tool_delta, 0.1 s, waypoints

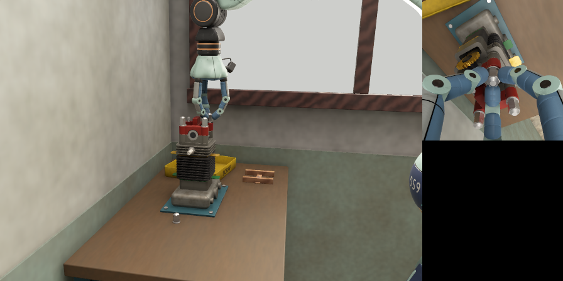R -4 178 985, 1 100 1, 32 1 -95, 12, tips 0 -14 147, 13 8 147, -11 7 146. Base. Camera 411, 0 25 97, 100 -1 0

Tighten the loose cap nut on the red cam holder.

R500500499500500500488t500510495i486492492m513492493 B500500500
